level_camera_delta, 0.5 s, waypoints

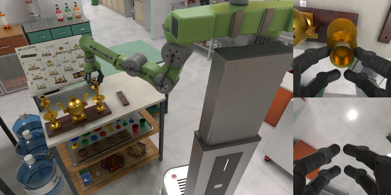R 712 695 1199, 6 97 24, -97 0 23, 3, tips 19 -10 146, 18 10 146, -18 10 147, -18 -10 147. L -330 651 1007, 1 100 0, 81 0 59, 30, tips 18 23 147, 18 -23 146, -18 -9 142, -18 10 143. Base. Camera 901, -2 61 79, 100 3 0

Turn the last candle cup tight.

R501500500500500500501t500500500i500500500m500500500r500500500 L503498502501475501506t500504500i500497501m500484504r500515504 B500500500
